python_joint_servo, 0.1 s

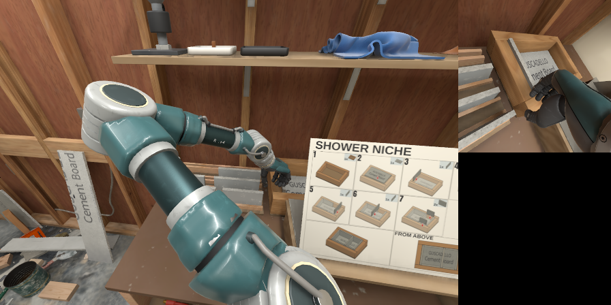R joints 114 12 101 123 -97 -28 -6, 144 -587 156, 1 0 -100, -60 -80 -1, 26, tips 15 26 125, 21 68 126, 4 68 126, -12 68 122, -27 70 109. Torso joints 720. Base. Head -66 33. Camera 89 -86 601, 34 -76 -55, -91 -41 0
arm.servo_j([1.989, 0.216, 1.770, 2.142, -1.698, -0.482, -0.109])
arm.gripper.move(0.026)
arm.move_thumb(0.015, 0.026, 0.125)
arm.move_index(0.021, 0.068, 0.126)
arm.move_middle(0.004, 0.068, 0.126)
arm.move_ring(-0.012, 0.068, 0.122)
arm.move_little(-0.027, 0.070, 0.109)
torso.move(0.720)
base.move(0.000, 0.000, 0.000)
head.move(-1.152, 0.576)

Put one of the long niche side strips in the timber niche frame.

arm.servo_j([2.074, 0.187, 1.817, 2.206, -1.485, -0.412, -0.469])
arm.gripper.move(0.027)
head.move(-1.151, 0.577)
